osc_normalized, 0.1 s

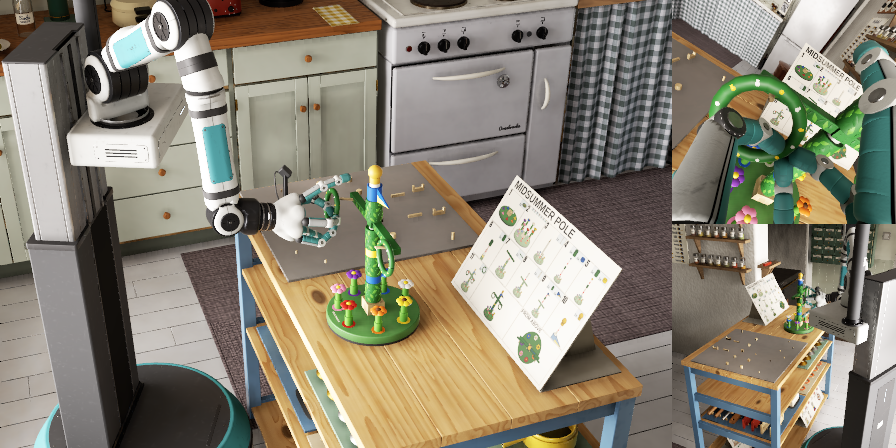R 571 -173 1034, 89 40 -21, 32 -88 -34, 9, tips 0 -12 133, 93 -30 143, 8 10 133, -8 10 133, -102 -33 139. Base. Camera 740 -1981 2073, -8 86 -50, 100 9 -1

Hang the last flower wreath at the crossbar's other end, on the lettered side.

[0.047, 0.026, -0.018, 0.000, 0.001, 0.013, 1.00, 0.000, 0.000, 0.000, 0.000, 0.000, 0.000, 0.000, 0.000, 0.000, 0.000, 0.000, 0.000, 0.000, 0.000, 0.000, 0.000, 0.000, 0.000]
